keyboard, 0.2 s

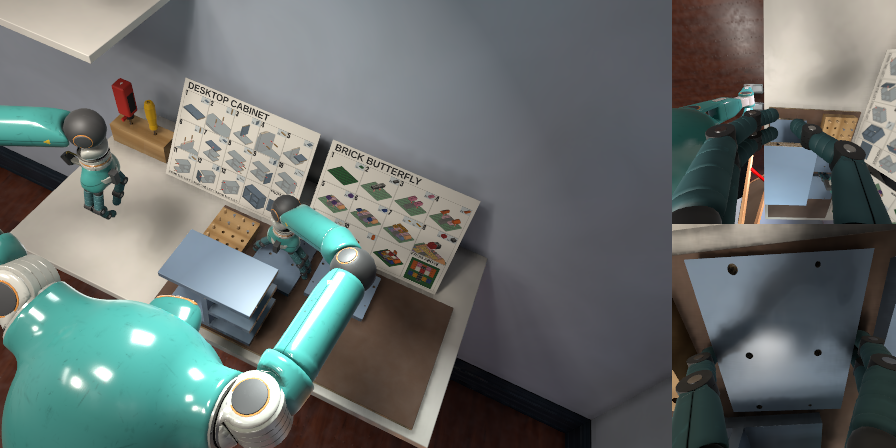R 19 1260 776, 0 100 0, 90 0 -44, 126, tips 0 -80 143, 12 80 143, -12 80 143. L -361 976 711, 0 100 1, 40 -1 92, 12, tips 0 16 145, 12 -14 147, -12 -14 146. Base. Camera 1284, 11 80 58, 99 -13 0

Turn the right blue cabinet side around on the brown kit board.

R> thumb 0 -2 -1 index 0 1 -1 middle 0 0 -1 L> x1
